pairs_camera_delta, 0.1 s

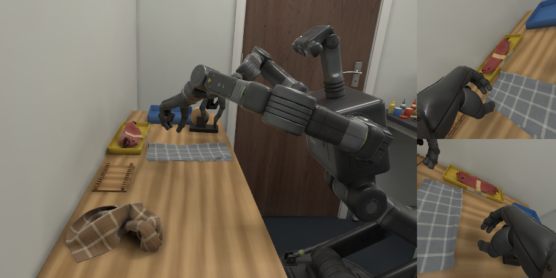R 11 -82 1287, -16 96 23, -96 -21 18, 23, tips 15 28 124, 24 65 125, 6 66 125, -10 40 66, -22 39 59. L -113 -39 1098, -12 87 47, 87 32 -38, 22, tips 15 -28 124, 24 -65 125, 6 -66 125, -10 -40 66, -21 -39 59. Base. Camera 1231, 6 -95 -32

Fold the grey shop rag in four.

R: position x=-14 y=-5 z=+6 rotation rx=-1.1 ry=-7.1 rz=-2.7 grip=+1 thumb thumb_x=+0 thumb_y=+0 thumb_z=+0 index index_x=+0 index_y=+0 index_z=+0 middle middle_x=+0 middle_y=+0 middle_z=+0 ring ring_x=+0 ring_y=+0 ring_z=+0 little little_x=+1 little_y=+0 little_z=+0 | L: position x=+23 y=+8 z=-19 rotation rx=+1.2 ry=-6.4 rz=-4.2 grip=+1 thumb thumb_x=+0 thumb_y=+0 thumb_z=+0 index index_x=+0 index_y=+0 index_z=+0 middle middle_x=+0 middle_y=+0 middle_z=+0 ring ring_x=+0 ring_y=+0 ring_z=+0 little little_x=+0 little_y=+0 little_z=+0
